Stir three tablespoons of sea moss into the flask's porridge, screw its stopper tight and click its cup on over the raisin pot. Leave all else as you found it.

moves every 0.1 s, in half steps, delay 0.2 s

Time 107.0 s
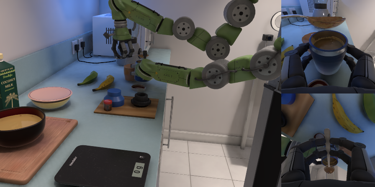C520 R481572567509599505441501581007t518488630i518511630m482510631r482490631e549532551 L506591586495527596600500505076t519546646i518454646m482453647r482548647e573564482

R506474499
R504490498
R504522498
hold
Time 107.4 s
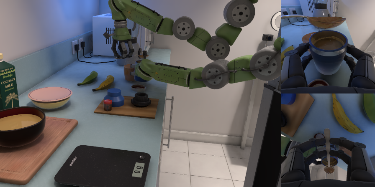C520 R481572567509599505441501581007t518488630i518511630m482510631r482490631e549531551 L506591586495527596600500505076t519546646i518454646m482453647r482548647e573564482

R504500498
hold
hold
hold
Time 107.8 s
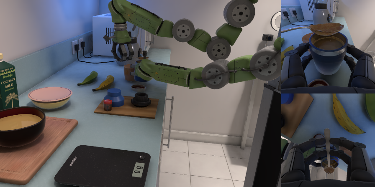C520 R481575567509599505441501581007t518488630i518511630m482510631r482490631e549534551 L506591586495527596600500505076t519546646i518454646m482453647r482548647e573564482

hold
hold
hold
hold
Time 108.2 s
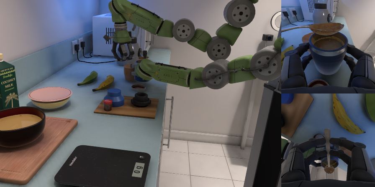C520 R482575567509599505441501581007t518488630i518511630m482510631r482490631e549534551 L506591586495527596600500505076t519546646i518454646m482453647r482548647e573564482

hold
hold
hold
hold
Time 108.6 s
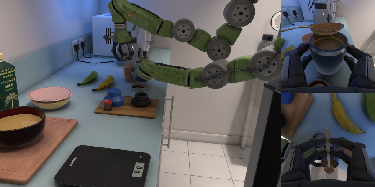C520 R481575567509599505441501581007t518488630i518511630m482510631r482490631e549534551 L506591586495527596600500505076t519546646i518454646m482453647r482548647e573564482

hold
R504478498498486499500 L515486489502498501500
R504460498498474499500 L528474478502496501500
R505460496498476499500 L536464457500492500500
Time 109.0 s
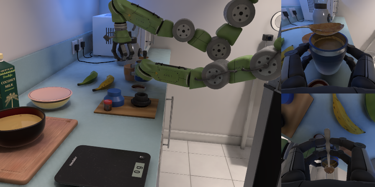C520 R482575567510599505440502580007t518488630i518511630m482510631r482490631e549534551 L506591586495527596600500506076t519546646i518454646m482453647r482548647e573564482

R505472494498484499500 L535458434500490500500
R501486491500492500500 L529460410500488500500
R495494484t500502499r501506496 L518462394501486498500
R487498471 L508468387503488500500
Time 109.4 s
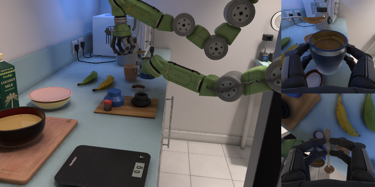C520 R481568567509599505428503570007t518488630i518511630m482510631r482490631e549528551 L513584575488527595599500512076t519546646i518454646m482453647r482548647e584572474

R483498463500496500500 L499474386502488501500
R477496464498482499500 L493478384500488500500
R475492470496464499500 L489480386500488500500
R481494471493444500500 L487482385500488500500
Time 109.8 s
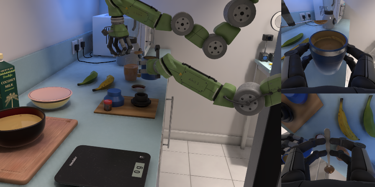C520 R477568560510599505424504565007t518488630i518511630m482510631r482490631e545526548 L513577547477527593597500524076t519546646i518454646m482453647r482548647e597579458

R492498470490428500500 L485486385500488500500
R506502467487418501500 L480486384500490500500
R516508465487416501500 L477488385500490500500
R523512462490414500500 L475490385500488500500
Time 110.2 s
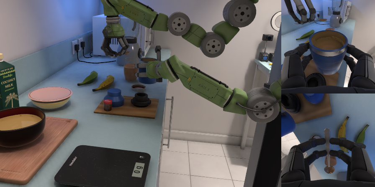C520 R474568554509600503404508526007t518488630i518511630m482510631r482490631e542527547 L510575525469527591595500532076t519546646i518454646m482453647r482548647e602580452

R528514461492412501500 L475494385500488500500
R532516459489412502500 L472494386500488500500
R534518456489412502500 L469496386500488500500
R535516451490412503500 L466498387500488500500
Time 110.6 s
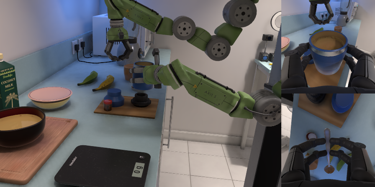C520 R478571546507600500408506461007t518488630i518511630m482510631r482490631e547531544 L504573500462527588592500540076t519546646i518454646m482453647r482548647e603580446

R536516447490412503500 L463500387500488500500
R535514441490412503500 L462500389500488500500
R535514434492412504500 L461502387500488500500
R533516427492414504500 L458504391500488500500
